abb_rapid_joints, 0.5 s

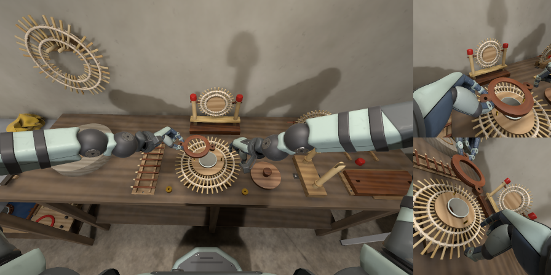R joints 132 32 31 126 17 17 -39, 467 -110 126, 1 9 -100, 88 48 5, 36, tips 13 5 104, 13 72 105, 5 37 62, -8 34 56. L joints 122 53 44 123 11 13 -16, 492 92 176, -2 -70 -72, -100 2 1, 8, tips 12 -23 105, 13 -50 105, 6 -37 54, -9 -36 47. Torso joints 770. Base. Head 0 50. Camera 131 1 648, 64 0 -77, 0 -100 0
T_ROB_R: MoveAbsJ [132.2,32.4,31.5,125.7,16.8,17.2,-39.3], vmax, fine, tool0;
T_ROB_R: g_MoveTo 36.4;
T_ROB_R: Set_thumb [12.7,5.4,104.4];
T_ROB_R: Set_index [13.0,72.3,105.2];
T_ROB_R: Set_middle [5.2,36.5,62.1];
T_ROB_R: Set_ring [-8.3,33.6,55.8];
T_ROB_L: MoveAbsJ [121.6,52.9,43.7,123.5,11.1,13.5,-15.7], vmax, fine, tool0;
T_ROB_L: g_MoveTo 8.3;
T_ROB_L: Set_thumb [11.9,-23.0,104.5];
T_ROB_L: Set_index [13.4,-50.2,105.2];
T_ROB_L: Set_middle [5.8,-37.5,53.5];
T_ROB_L: Set_ring [-8.8,-36.3,47.3];
Set_torso [770.2];
Set_base [0.0,0.0,0.0];
Set_head [0.0,50.4];

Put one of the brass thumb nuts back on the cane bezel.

T_ROB_R: MoveAbsJ [135.1,35.3,28.0,125.0,15.3,9.2,-53.8], vmax, fine, tool0;
T_ROB_R: g_MoveTo 26.6;
T_ROB_R: Set_thumb [12.6,11.7,104.4];
T_ROB_R: Set_index [13.0,66.0,105.1];
T_ROB_R: Set_middle [5.2,36.5,62.4];
T_ROB_R: Set_ring [-9.1,33.6,55.4];
T_ROB_L: MoveAbsJ [106.6,43.5,45.9,118.0,0.4,22.1,-19.2], vmax, fine, tool0;
T_ROB_L: g_MoveTo 0.0;
T_ROB_L: Set_thumb [14.0,-29.5,103.1];
T_ROB_L: Set_index [14.1,-43.7,103.7];
T_ROB_L: Set_middle [5.8,-37.5,53.7];
T_ROB_L: Set_ring [-8.8,-36.0,47.6];
